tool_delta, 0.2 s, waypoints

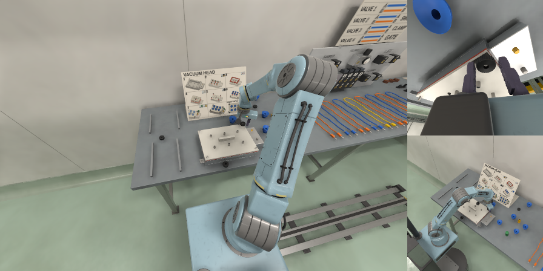R 213 548 586, 0 100 0, 97 0 -23, 39. Base. Camera 625, 0 75 66, 100 0 0

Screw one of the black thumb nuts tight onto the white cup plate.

R492503500500500447500
